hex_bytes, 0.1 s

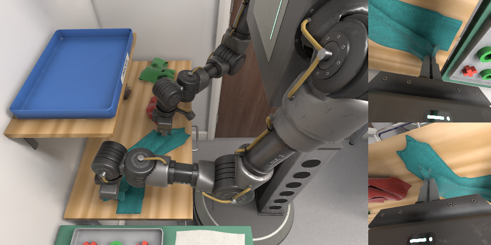R -92 736 529, -14 99 0, -2 0 -100, 3. L -242 736 300, -21 98 0, -2 0 -100, 3. Base. Camera 1557, -2 79 61, 100 2 0

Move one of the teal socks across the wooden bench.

857808835800800800FDF858805828800800800FD6800800800
